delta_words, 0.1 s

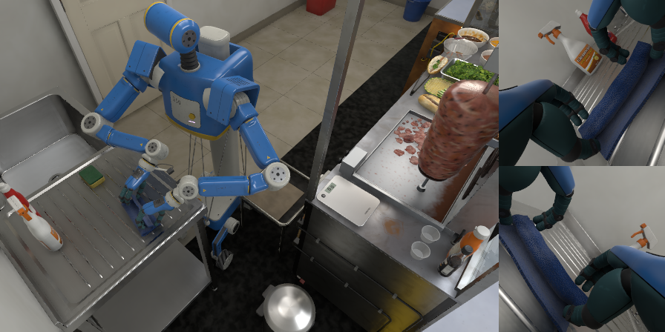R -474 1099 747, -33 91 -26, -50 -40 -77, 35, tips 15 22 124, 21 72 125, 4 72 126. L -385 1100 637, -33 91 -26, 86 40 31, 34, tips 15 -23 124, 21 -71 125, 4 -71 125. Base. Camera 2026, -1 77 64, 100 1 0

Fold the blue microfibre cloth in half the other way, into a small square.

R up 20 open 7t500496500i500503500m500503500 L left 1 up 20 away 1 open 5t500503500i500498500m500498500
